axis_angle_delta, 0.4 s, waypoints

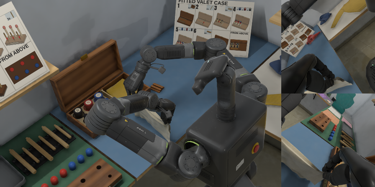R 523 -36 133, 0 2 -100, 4 100 2, 0, tips 14 37 125, 22 49 125, 6 51 127, -10 43 56, -22 42 51. L 324 -27 132, 0 -1 -100, 4 100 -1, 0, tips 14 -35 125, 24 -46 124, 6 -47 125, -10 -42 56, -22 -41 51. Base. Camera -484 926 1496, 51 -51 -69, -73 -68 -5

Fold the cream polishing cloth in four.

right position: 0.0 -0.1 0.1; rotation: 0.00 -0.13 0.99 0.5; thumb: 0.5 3.3 -1.5; index: -0.4 -1.5 -0.7; middle: -0.2 -1.7 -1.0; ring: 0.0 0.0 0.0; little: 0.0 0.0 0.0
left position: 0.0 0.0 0.1; thumb: 0.4 -3.1 -1.3; index: -0.5 1.1 -0.5; middle: -0.2 1.3 -0.9; ring: 0.0 0.0 0.0; little: 0.1 0.1 0.0
base: 0.0 0.0 0.0
